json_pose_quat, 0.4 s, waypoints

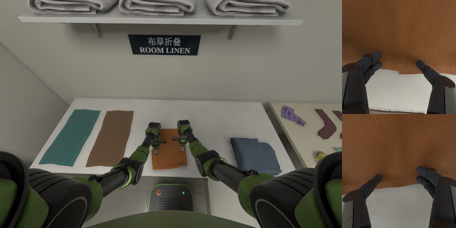R 464 -88 828, 0 0 -100, 100 -1 0, 75, tips 0 -46 146, 12 45 147, -12 46 147. L 444 116 829, 0 1 -100, -100 0 0, 74, tips 0 47 146, 12 -45 147, -12 -45 147. Base. Head 0 55. Camera 107 0 1802, 57 0 -82, 0 -100 0
{"right": {"position": [0.464, -0.088, 0.828], "rotation": [0.001, 0.709, 0.705, 0.000], "gripper": 0.075, "thumb": [0.000, -0.046, 0.146], "index": [0.012, 0.045, 0.147], "middle": [-0.012, 0.046, 0.147]}, "left": {"position": [0.444, 0.116, 0.829], "rotation": [0.003, -0.708, 0.706, 0.002], "gripper": 0.074, "thumb": [0.000, 0.047, 0.146], "index": [0.012, -0.045, 0.147], "middle": [-0.012, -0.045, 0.147]}, "base": [0.000, 0.000, 0.000], "head": [0.001, 0.958]}

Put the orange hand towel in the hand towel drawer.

{"right": {"position": [0.464, -0.088, 0.822], "middle": [-0.012, 0.045, 0.146]}, "left": {"position": [0.444, 0.116, 0.822], "gripper": 0.075}, "head": [-0.002, 0.958]}
